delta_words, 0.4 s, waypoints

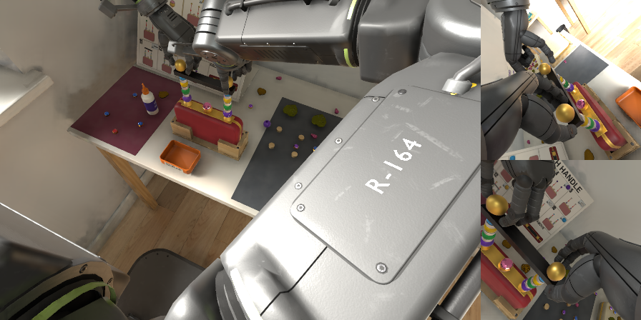R -9 388 421, -1 100 -1, 23 1 97, 33, tips 12 16 104, 20 62 105, 5 62 105, -8 34 55, -18 33 48. L -121 388 475, -2 100 1, -91 -2 42, 32, tips 12 -17 104, 20 -62 106, 5 -62 105, -8 -34 54, -18 -33 49. Base. Camera 644, 4 87 50, 100 -4 0

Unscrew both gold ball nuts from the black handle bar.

R left 2 up 1 away 1 tipaway 1 cw 24 tipright 1 open 1t500500500i500500500m500500500r500500500l501499501 L near 1 tipnear 1 cw 24 tipright 1 open 1t499500500i500500500m500499500r500500500l500500501 B500500500
